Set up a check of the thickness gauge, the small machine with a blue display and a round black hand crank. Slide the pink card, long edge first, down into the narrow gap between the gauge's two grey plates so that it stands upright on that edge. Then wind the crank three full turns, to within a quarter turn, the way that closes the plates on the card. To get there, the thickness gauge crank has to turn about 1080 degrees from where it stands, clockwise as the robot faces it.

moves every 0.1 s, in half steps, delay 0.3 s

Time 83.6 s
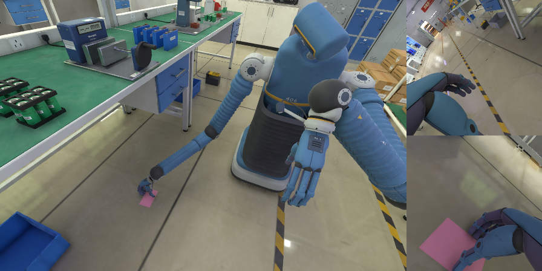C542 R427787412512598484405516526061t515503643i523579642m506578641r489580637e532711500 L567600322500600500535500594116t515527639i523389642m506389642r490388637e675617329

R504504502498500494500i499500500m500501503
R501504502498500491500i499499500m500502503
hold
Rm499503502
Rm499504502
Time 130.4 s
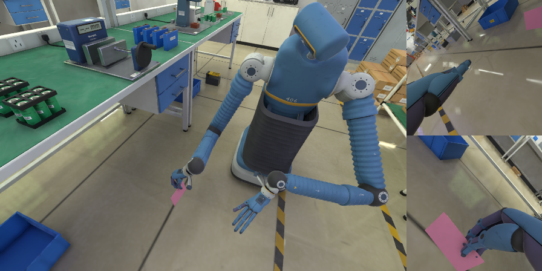C542 R482733395506600498405506531000t515535644i523548642m506546642r489544638e536713504 L576718354496600500570503571031t562380583i527339611m504328617r482338612e717679364

L533426465500468497500
L525442471502474496500
L517462483502484496500
L508480491500492497500
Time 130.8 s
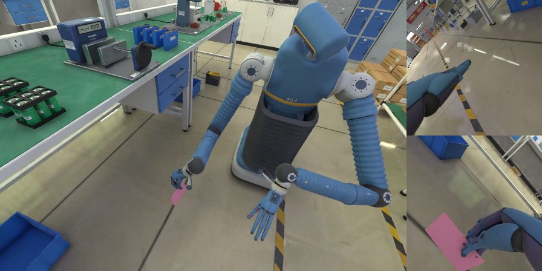C542 R482733395506600498405506531000t515535644i523548642m506546642r489544638e536713504 L584701345498600500548501588031t562380583i527339611m504328617r482338612e717676362

L502492499499498498500
hold
hold
L500496500
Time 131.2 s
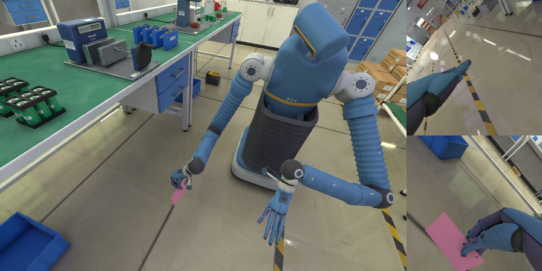C542 R482733395506600498405506531000t515535644i523548642m506546642r489544638e536713504 L588692341499600501535499594031t562380583i527339611m504328617r482338612e716674360

R502492499 L500490500
R500484497e502488496 L500482500e496500514
R500474497e502476496 L500476500e495498525
R499466498e502466499 L502468499498500501500e495488528
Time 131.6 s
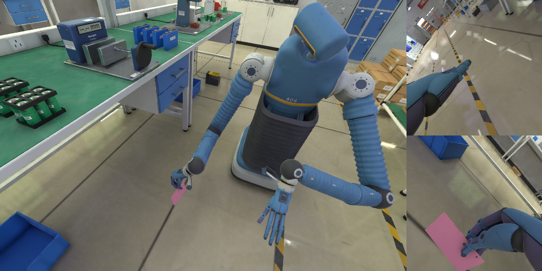C542 R482733395506600498405506531000t515535644i523548642m506546642r489544638e536713504 L588692341500600500535500594031t562380583i527339611m504328617r482338612e715674359

R500466500e503462500 L502468499e498480525
R499458498498500501500e504456499 L500460500e498472525
R499450498e504450499 L500450500e495464525
R500448500e504446499 L501448502e495462525
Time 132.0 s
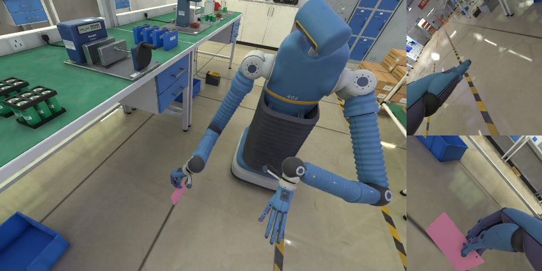C542 R482729395506600498405506531000t515535644i523548642m506546642r489544638e536708503 L588688340500600500535500594031t562380583i527339611m504328617r482338612e714673363

R500444500e502446496 L502444499497500500500e494460524
R501446502e503448497 L502446499e495458522
R501450502e504448499 L501452502500500500500e498458520
R502454499e504448499 L501456502e500456518
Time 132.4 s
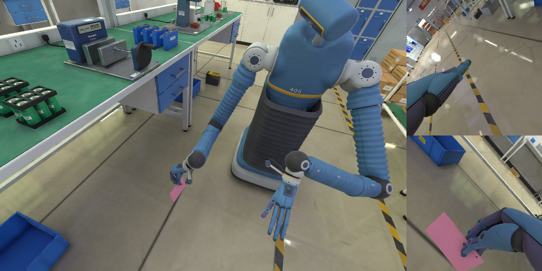C542 R482719394505600497405506531000t515535644i523548642m506546642r489544638e536698503 L588678340499600500535500594031t562380583i527339611m504328617r482338612e713666368

R500456500t500513498m500498499r501498499e503448500 L501456502e500454518
R500454500e503448500 L501456502e500454518
R501454502e504448499 L501454502e500454518
R503454500e504448499 L500452500e498454517
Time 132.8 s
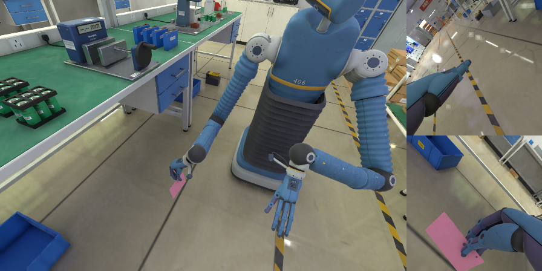C542 R482709394505600497405506531000t515535644i523548642m506546642r489544638e537687503 L588668340500600499535501594031t562380583i527339611m504328617r482338612e713656372

R503456500i499493497r500499499e503448500 L501458502e498454517
R501454502e503450500 L501456502e500456516
R501456502e503452500 L501456502e500456516
R500456500e504452499 L503456500e499456514
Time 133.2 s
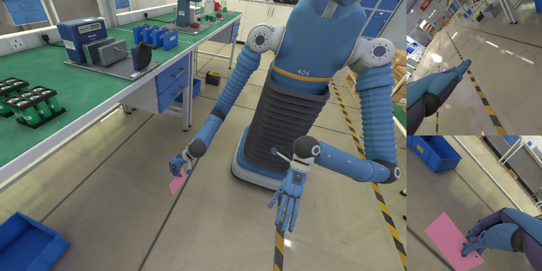C542 R482700394505600497405506531000t515535644i523548642m506546642r490544638e538676503 L588658340499600499535501594031t562380583i527339611m504328617r482338612e713646375

R500456500e504452499 L503458500e500456516
R501454502e503452500 L501454502e497456515
R503454500e502450499 L501454502e497456515
R501456502e503450500 L501456502e499456514
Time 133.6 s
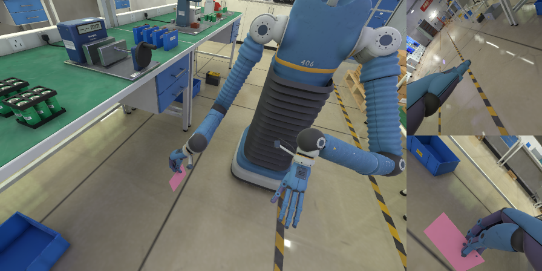C542 R482691394505600497405506531000t515535644i523548642m506546642r490545638e538666503 L588650340500600499535501594031t562380583i527339611m504328617r482338612e713637378

R501454502e503452500 L501456502e499456514
R503454503e503452500 L501456502e496458514
R501454502e502452499 L501456502e497458513
R501454502e503452497 L501456502e497458513
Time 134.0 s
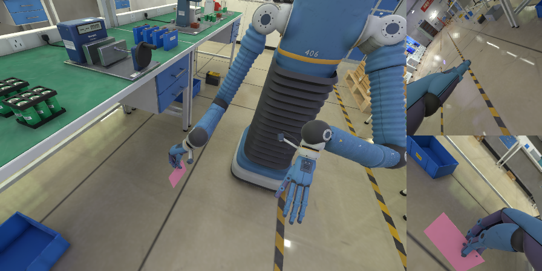C542 R482682394505600497405506531000t515535644i523548642m506546642r490545638e539655504 L588641340500600499535501594031t562380583i527339611m504328617r482338612e713627381

R501454502e503452497 L501456502e497458513
R501452502e502452499 L501454502e496458514
R501456502e502452499 L503456500e497458513
R501454502e502452499 L503456500e496458511
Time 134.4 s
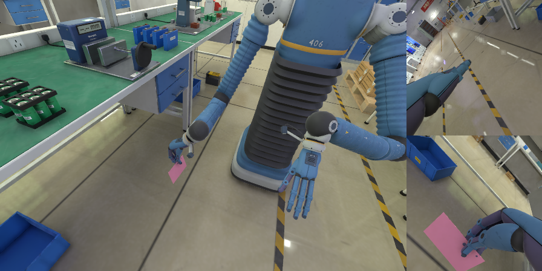C542 R482673394506600497405506531000t515535644i523548642m506546642r490545638e539645504 L588632340500600499535501594031t562380583i527339611m504328617r482338612e712618384

R503454503e502454499 L503456503e495460512
R501456502e500454497 L501456502e495460512
R501458502e502454496 L501456502500500500500e495460512
R501454502e502454496 L501456502e495460512
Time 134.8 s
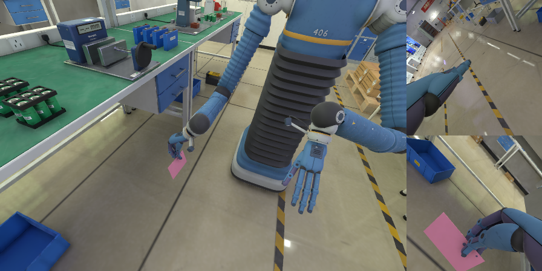C542 R482664394506600497405506531000t515535644i523548642m506546642r490545638e540635504 L588623340500600499535501594031t562380583i527339611m504328617r482338612e712609386

R503454503e500454497 L503456503e495462512
R503456503502500499500e500454497 L504458502e495462512
R503456500e502454496 L503458500e495462512
R503454500e502454496 L503454500e493462511
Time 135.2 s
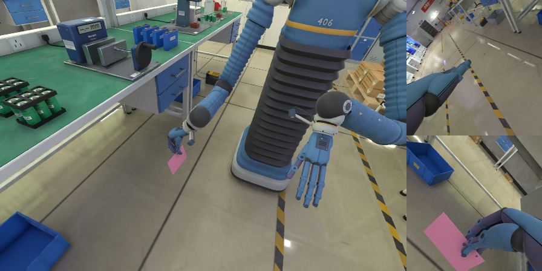C542 R482655395506600497405506531000t515535644i523548642m506546642r490545638e540626505 L588615340500600500535501594031t562380583i527339611m504328617r482338612e711601389

R501456502e502456499 L501456502e493462511
R503456503e502456499 L503458503e493466514
R501456502t502513499e502456499 L503458503e492466515
R501458502e502456499 L501458502500500500500e492466515
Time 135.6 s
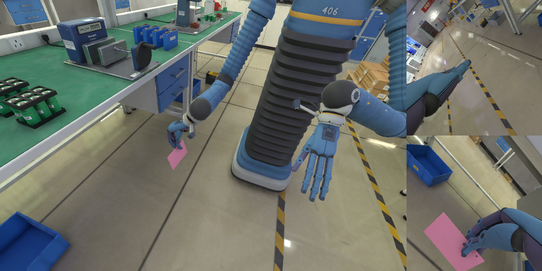C542 R482647395506600498405507531000t515535644i523548642m506546642r490545638e540616505 L588606340500600499535501594031t562380583i527339611m504328617r482338612e710593391

R501462502e502456499 L501462502e490468516
R503468500e503456500 L501468502e493470519
R503474500e502466499 L503476500e493478516
R501480502e500478497 L503482500500500500500e492490515
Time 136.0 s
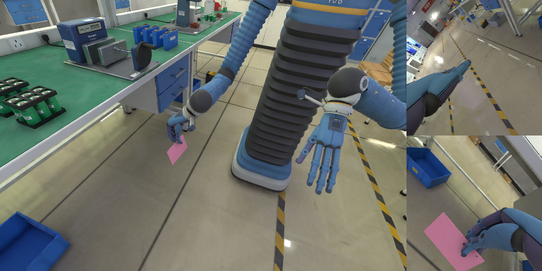C542 R482638395506600498405507531000t515535644i523548642m506546642r490545637e540607505 L588598340500600500535500594031t562380583i527339611m504328617r482338612e709585394

R503488503e500492497 L503492503e490502513
Le491506508
L503492500500500500500
L503494500
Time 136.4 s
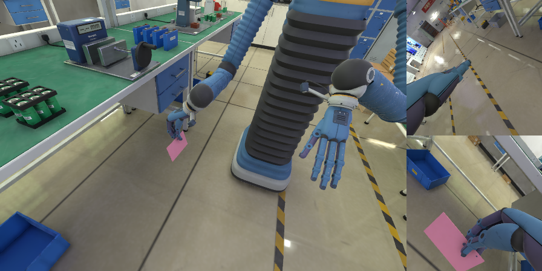C542 R482634395506600498405507531000t515535644i523548642m506546642r490545637e541600505 L588593340500600500535500594031t562380583i527339611m504328617r482338612e708581398

hold
hold
R496472495498496501500
R492446491495492504500
